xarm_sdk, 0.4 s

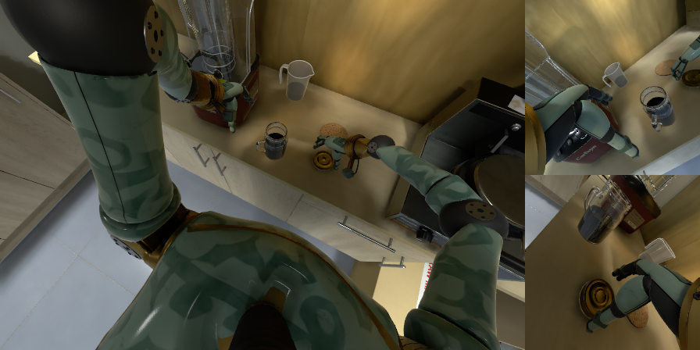R 478 -9 39, 0 0 -100, 46 89 0, 81, tips 13 -9 104, 18 88 105, 3 89 105. L 383 238 204, 5 -16 -99, -100 -7 -4, 81, tips 13 10 103, 18 -89 104, 3 -89 105. Camera 108 28 610, 34 19 -92, 47 -88 0
right.set_servo_cartesian([478.0, -8.6, 38.7, -179.9, -0.1, 152.8])
right.set_gripper_position(850)
right.move_thumb(12.7, -9.5, 103.6)
right.move_index(17.8, 87.8, 104.7)
right.move_middle(3.4, 88.7, 105.3)
left.set_servo_cartesian([382.7, 237.9, 203.9, -177.6, -9.2, -86.2])
left.set_gripper_position(850)
left.move_thumb(12.7, 10.3, 103.3)
left.move_index(17.8, -89.0, 104.3)
left.move_middle(3.5, -89.5, 105.3)

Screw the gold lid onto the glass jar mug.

right.set_servo_cartesian([480.0, -7.8, 13.6, -179.9, 0.0, 152.7])
right.set_gripper_position(720)
right.move_thumb(12.8, -1.4, 104.1)
right.move_index(17.7, 79.1, 105.5)
right.move_middle(3.4, 80.0, 105.2)
left.set_servo_cartesian([379.7, 238.5, 123.6, -173.2, -22.5, -80.0])
